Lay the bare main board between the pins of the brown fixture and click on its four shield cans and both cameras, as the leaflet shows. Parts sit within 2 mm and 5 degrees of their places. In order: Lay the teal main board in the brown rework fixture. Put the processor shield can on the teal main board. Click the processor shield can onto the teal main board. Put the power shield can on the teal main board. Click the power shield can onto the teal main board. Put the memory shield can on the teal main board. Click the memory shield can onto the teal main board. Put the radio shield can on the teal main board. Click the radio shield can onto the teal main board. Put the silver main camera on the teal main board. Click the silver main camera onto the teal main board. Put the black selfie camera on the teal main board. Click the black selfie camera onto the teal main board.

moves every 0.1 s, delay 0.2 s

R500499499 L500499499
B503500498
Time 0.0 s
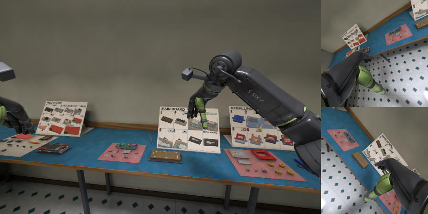C513 R535545364500600499479501598096t515488623i521606624m504606625r487607622l472604602e590543306 L404543326499600500520500402096t515512623i521394624m504394625r487393622l472396602e381554264 E488514

B510501494
B519502488
B529503481
B538503475
R500501503 B545503471
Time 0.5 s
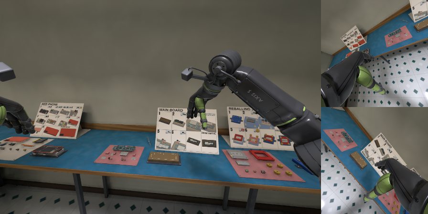C513 R536541367500600499478501598096t515488623i521606624m504606625r487607622l472604602e591539310 L405540328499600500521500402096t515512623i521394624m504394625r487393622l472396602e383550264 E488514

B551504468
B555504465
B557504463
B559504462
B558504462
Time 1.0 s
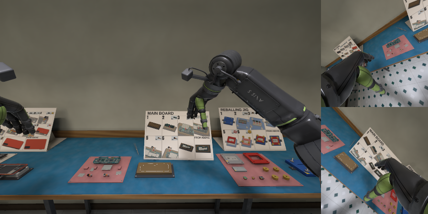C514 R536544371501600499480501598096t515488623i521606624m504606625r487607622l472604602e591542311 L405543334500600499519500402096t515512623i521394624m504394625r487393622l472396602e382553267 E488514

B556504464
B552504467
B547504470
B540503474
B532502479
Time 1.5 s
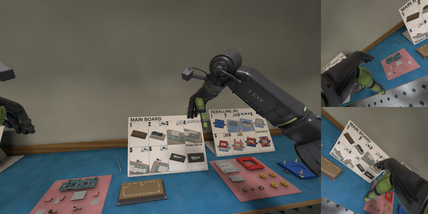C514 R532541365501600499479501598096t515488623i521606624m504606625r487607622l472604602e587538306 L401539327499600499520499402096t515512623i521394624m504394625r487393622l472396602e379549261 E488514

B523502485
B513501491
L501498497
hold
hold
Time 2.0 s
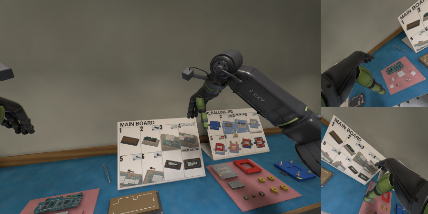C514 R532546361501600499478501598096t515488623i521606624m504606625r487607622l472604602e588543304 L401544322499600499521499402096t515512623i521394624m504394625r487393622l472396602e379554258 E488514

hold
hold
hold
hold
hold
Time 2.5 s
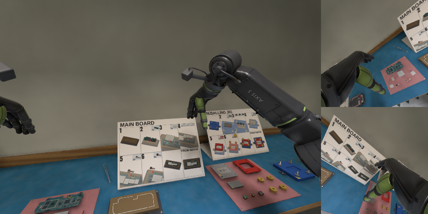C513 R533543366501600499478501597096t515488623i521606624m504606625r487607622l472604602e589541309 L403542326499600499522499402096t515512623i521394624m504394625r487393622l472396602e381552263 E488514

E504504
E523524
E551555
E579585
E592599
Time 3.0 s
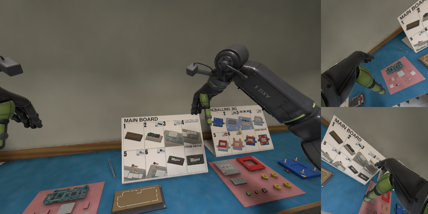C515 R537543365500600499480501598096t515488623i521606624m504606625r487607622l472604602e591540307 L405541328499600499519500402096t515512623i521394624m504394625r487393622l472396602e382551266 E491517

R500499499 E586592
L500499499 E560565
hold
hold
hold
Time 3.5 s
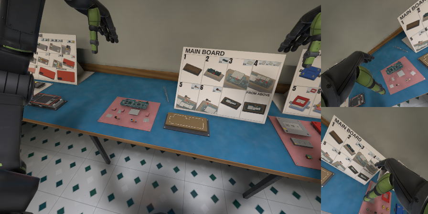C542 R596535335500600499523501597096t515488623i521606624m504606625r487607622l472604602e621533259 L461533357499600500476500403096t515512623i521394624m504394625r487393622l472396602e414544310 E514542

hold
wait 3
Lm500503500
Li498500500m500520498r500513502l500503502
Li496500500m500547483r501546492l502524507
Li495500500m502554459r502560468l506556494
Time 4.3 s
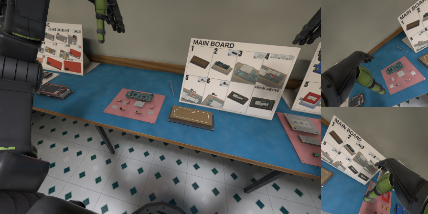C544 R597532336500600499527501596096t515488623i521606624m504606625r487607622l472604602e619529259 L463530363499600500472500404096t515512623i521394624m504397625r487394622l472396602e414540319 E516544

L500499499m503536455r502546450l507559464
Li498500500m502513470r502518458l504534454
Lr501503478l501506469
Ll500499488
Lt500498501i500502501m500500499r500500497l501499495
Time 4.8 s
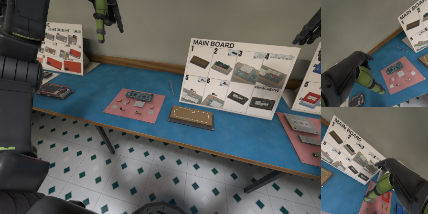C544 R597532335500600499527501596096t515488623i521606624m504606625r487607622l472604602e619529259 L463530363499600500472500404072t515512623i515395624m506456576r490460571l478462567e414540319 E516544

L501501503t500488501i500511501
L503504508i500512501l500500499e499497499
L505512512t500488501i500512498e492497495
L505520514i500512488e489500494
L506530515t500496497i501513483e489505495
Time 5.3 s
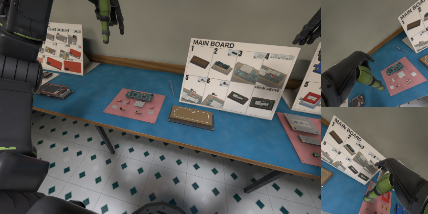C544 R597532336500600499527501596096t515488623i521606624m504606625r487607622l472604602e619529259 L464532366499600500472499404054t515501626i515407625m506456575r490460566l479461560e414540319 E516544

L506539515t500494492i501509486e488515496
L505544514t500489484i500503494
L504545512t501490485i500501499
L504545511501499499500t500495497i500503499m500500499r500500499
L504544509t499503503i500501500
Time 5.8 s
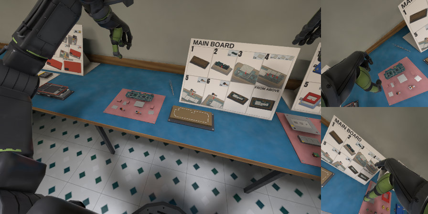C544 R597532336500600499527501596096t515488623i521606624m504606625r487607622l472604602e619529259 L468553374499600499472499404033t516487613i516423608m506456575r490460566l478461560e409545316 E516544

L503545508t499501500i500501500
R500499499 L503545508t500494497i501505499m500500498r500500498l501500498
L503546508t501488496i502509497m500500497r500500497l501500497
L502546507500499500500t501499496i500497500m500500501r500500501l500500501
L501541505l500500502
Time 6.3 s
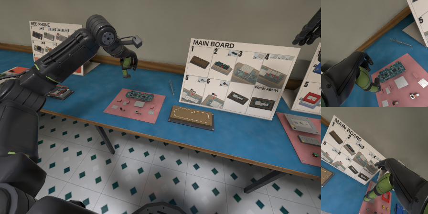C544 R597532336500600499527501596096t515488623i521606624m504606625r487607622l472604602e619529259 L470578380500600500472500404025t516482610i517428607m506456573r490460565l479461559e405558315 E516544

L501534503
L501526501
L501518500
L500511500
L500505500
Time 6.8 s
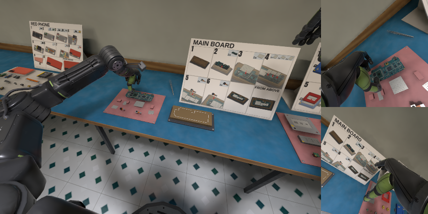C544 R597532336500600499527501596096t515488623i521606624m504606625r487607622l472604602e619529259 L471598382500600500473500404029t516483607i517423607m506456574r490460566l479461560e404567313 E516544

L500501499
hold
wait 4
L500498498
hold
L500498499
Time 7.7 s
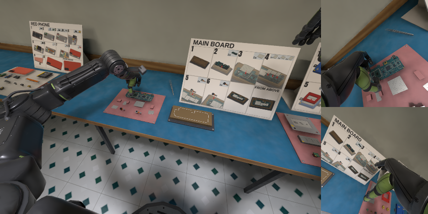C544 R597532336500600499527501596096t515488623i521606624m504606625r487607622l472604602e619529259 L471601382500600500473500404029t516483607i517423607m506456574r490460566l479461560e404568313 E516544

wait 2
L503502498
L506506497
L507509497
L506509497
L504508497
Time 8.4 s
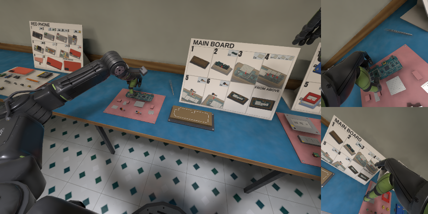C544 R597532336500600499527501596096t515488623i521606624m504606625r487607622l472604602e619529259 L472602382500600500473500404029t516483607i517423607m506456574r490460566l479461560e404569313 E516544

L503508498
L502508499
L501508499
L501506499
L501504499
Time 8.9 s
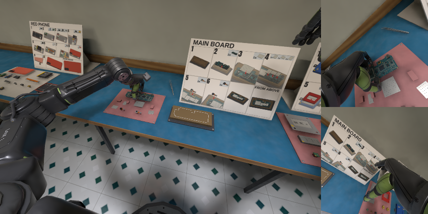C544 R597532336500600499527501596096t515488623i521606624m504606625r487607622l472604602e619529259 L474607381500600500473500404029t516483607i517423607m506456574r490460566l479461560e405571313 E516544

L500503499
L500503499
hold
L500500499
hold
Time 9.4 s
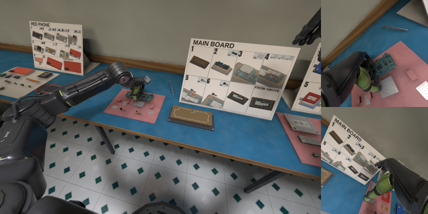C544 R597532336500600499527501596096t515488623i521606624m504606625r487607622l472604602e619529259 L474610381500600500473500404029t516483607i517423607m506456574r490460566l479461560e405572313 E516544

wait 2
Lt500495500i500505501
hold
Li500505500
Lt500501499i500501499
Lt500498499i501504498m500500499r500500499l500500499
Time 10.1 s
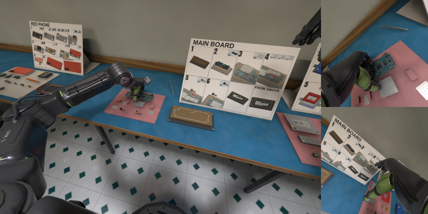C544 R597532336500600499527501596096t515488623i521606624m504606625r487607622l472604602e619529259 L474611381500600500473500404024t516480607i516426608m506456574r490460566l479461560e405572313 E516544

Lt500494499i501507498m500500497r500500497l500500497
Lt500492499i501508498l501500497
Lt500492498m500500497r500500497l501499497
Lt501491497m500500497r500500497l501499497
L500497500m500500497r500500497
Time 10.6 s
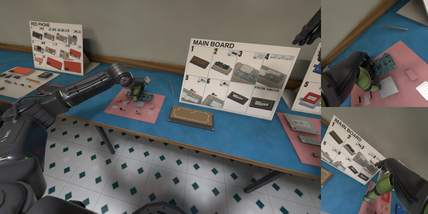C544 R597532336500600499527501596096t515488623i521606624m504606625r487607622l472604602e619529259 L474611381500600500473500404024t516481607i517427608m506456572r490460564l479461557e405572313 E516544

L500494500m500500497r500500497l500500498
L500492499
L500492499i502509497m500500497r500499497l500500498
L500493499
L500494499m500500497l500499498
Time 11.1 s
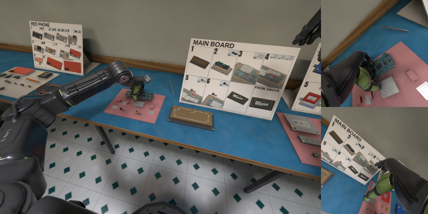C544 R597532336500600499527501596096t515488623i521606624m504606625r487607622l472604602e619529259 L474609381500600500473500404024t517480607i516427608m506456567r490460559l479460554e405572313 E516544

L500496499
Li501509496m500499498r499499499
hold
hold
L504494497r500498499l500499499
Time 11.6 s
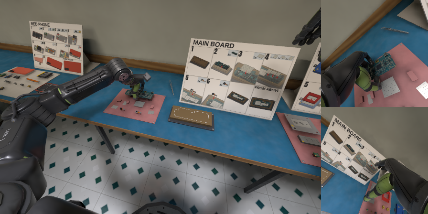C544 R597532336500600499527501596096t515488623i521606624m504606625r487607622l472604602e619529259 L474607381500600500473500404024t517480607i517427608m506456563r490459557l478459552e405571313 E516544

L510490493
L518490489
L524492485500500501500e513497509
L533493481i501509497e517498511
L538494478t500496500i500504500e523500513
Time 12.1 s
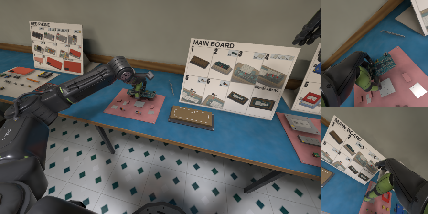C544 R597532336500600499527501596096t515488623i521606624m504606625r487607622l472604602e619529259 L479604378500600500473500404023t517479606i517428608m506455563r490457556l478458551e408571315 E516544

L541496475t500501502i500501503m500501512r500503510l501503509e526501513
L541496476501500501500t500501502i500502503
L541497476t500498501i500503502
L542498475t500496500i500504500
L541499476t500496500i500505500r500500501
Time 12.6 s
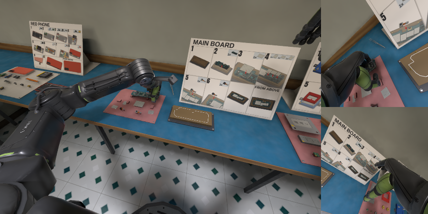C544 R597532336500600499527501596096t515488623i521606624m504606625r487607622l472604602e619529259 L499601367499600501473500404011t517472606i518437607m506457572r490460564l479461558e420570322 E516544

L540500476t501496500i501505500
L540501476500499501500i500505500e540498507
L540502477t500497500i500505500
L535502480t500497500i501505500
L528503483t500497500
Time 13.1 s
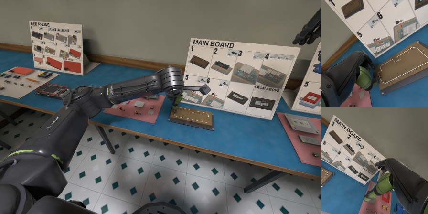C544 R597532336500600499527501596096t515488623i521606624m504606625r487607622l472604602e618529259 L522602353498600501474500403001t518466606i519444608m506456574r490460566l479461560e441571327 E516544

L519504487t500496500
L513504491t500496500
L507503495t500496500
L502502498t500495500
L500501499t500498498i500503498m500500499
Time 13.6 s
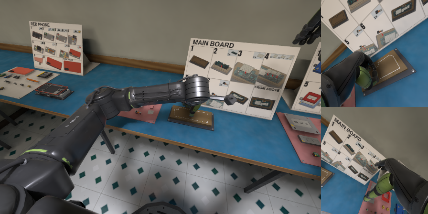C544 R597532336500600499527501596096t515488623i521606624m504606625r487607622l472604602e618529259 L536604345497600501474500403000t518462607i520449608m506456575r490460566l479461560e455572327 E516544

Lt501495496i501506496m500500497r500500497l500500498
Lt501492495i502509495l501500497
Lt501492496m500500497r500500497
Li502507496m500500497r500500497l501499497
Lm500500497r500500497
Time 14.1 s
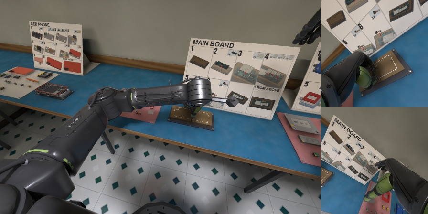C544 R597532336500600499527501596096t515488623i521606624m504606625r487607622l472604602e618529259 L537605345497600501474500403000t518460606i519450607m507456572r490460564l479461558e456573326 E516544

L498499500m500500497r500500497l500500498
Lm500500497r500499497l500500498
L498499499m500500497l500500498
Lm500500497r500499498l500499498
Lm500500497r500499498l500499498
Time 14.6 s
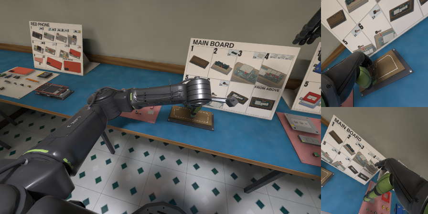C544 R597532336500600499527501596096t515488623i521606624m504606625r487607622l472604602e618529259 L537605345497600501474500403000t518460606i519450608m507456567r490460559l479460554e456573326 E516544

L499499500
L497496501t501495497i501504497
L493491504t500505500i499491500m500500504r500500503l500501501
L486489508t498517501i497480500m500501505r500501504l501502506
L478489514t498521501i497477500m499501508r500501508l500501505
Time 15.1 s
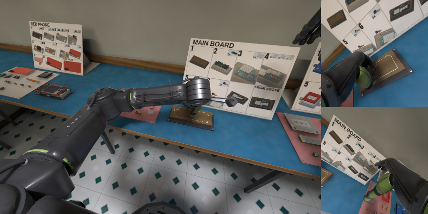C544 R597532336500600499527501596096t515488623i521606624m504606625r487607622l472604602e618529259 L536604345497600501474500403000t518460606i519450608m507456564r490458557l478459551e455573326 E516544

L469490520t499517500i498483500m499500506
L461491525m500500505r500500504l500500502e462495499
L457493528500501499500l501501502e459494497
L457495528m500500501l500500502e461495495
L457497528l500500502
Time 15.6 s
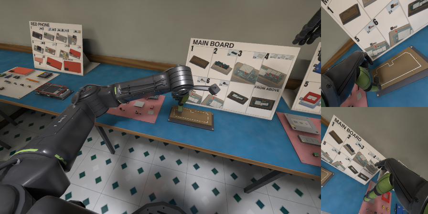C544 R597532336500600499527501596096t515488623i521606624m504606625r487607622l472604602e618529259 L523599354498600501474500403027t516482607i516424607m506457573r490460565l478461557e442570327 E516544

L457497529500500499500
L457499528
L456500528
L460502526500500499500
L466503522
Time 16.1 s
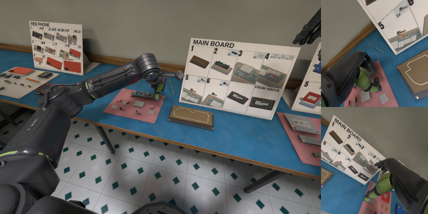C544 R597532336500600499527501596096t515488623i521606624m504606625r487607622l472604602e618529259 L500598371499600501473500404028t516483607i516424607m506457574r490459566l478461560e422569323 E516544

L474503517
L481504512
L488504507e494498497
L494503503
hold
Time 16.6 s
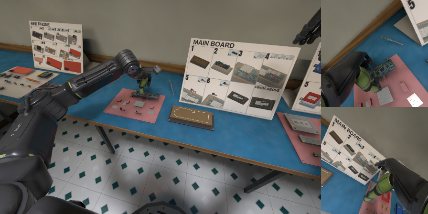C544 R597532336500600499527501596096t515488623i521606624m504606625r487607622l472604602e619529259 L483600382500600500473500404028t516483607i516424607m506457574r490459566l478461560e413569318 E516544

L500500499
hold
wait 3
L501498499
hold
hold
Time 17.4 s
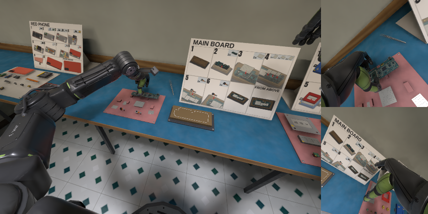C544 R597532336500600499527501596096t515488623i521606624m504606625r487607622l472604602e619529259 L482602383500600500473500404028t516483607i516424607m506457574r490459566l478461560e412569318 E516544

L500499499
hold
L500500499499500500500
L501503500496499501500
L501506501493498502500
L501511502489497503500
L501514502486496504500
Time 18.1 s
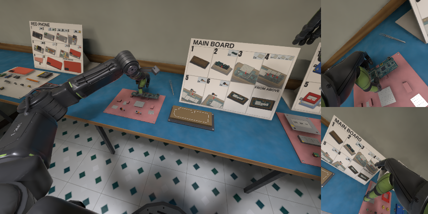C544 R597532336500600499527501596096t515488623i521606624m504606625r487607622l472604602e619529259 L482603383499600496474496404028t516483607i516424607m506457574r490459566l478461560e413569318 E516544

L501512501488496504500
L500508499491497503500
L500506498
L500505498
L499504498
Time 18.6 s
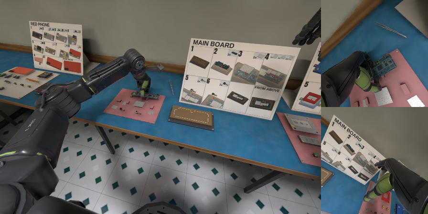C544 R597532335500600499527501596096t515488623i521606624m504606625r487607622l472604602e619529259 L482609383494597475481474405028t516483607i516424607m506457574r490459566l478461560e422569322 E516544

L499502498
L499501499
hold
hold
Lt500495500i500504501
hold
